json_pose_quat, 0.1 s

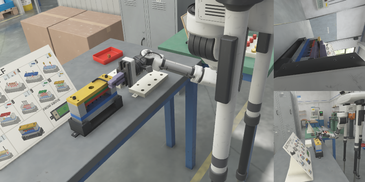R 562 133 148, 0 100 0, -2 0 100, 5. Base. Camera -93 735 698, 55 -62 -56, -79 -61 -10
{"arm": {"position": [0.562, 0.133, 0.148], "rotation": [0.005, -0.006, 0.708, 0.706], "gripper": 0.005}, "base": [0.000, 0.000, 0.000]}

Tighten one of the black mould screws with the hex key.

{"arm": {"gripper": 0.000}}
